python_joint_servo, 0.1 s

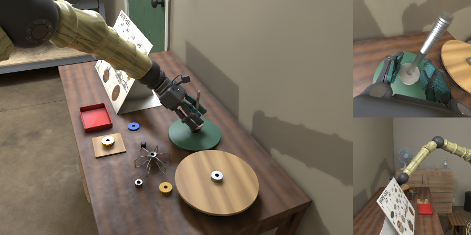R joints 115 6 17 69 -86 -57 -62, 1018 -312 81, 39 -66 -64, -86 -50 0, 53. Torso joints 583. Camera 360 -819 697, 59 54 -60, 70 -72 4
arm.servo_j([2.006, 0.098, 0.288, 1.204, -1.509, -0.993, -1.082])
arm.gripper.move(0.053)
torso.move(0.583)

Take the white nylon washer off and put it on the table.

arm.servo_j([2.033, 0.111, 0.307, 1.214, -1.509, -1.013, -1.104])
arm.gripper.move(0.045)
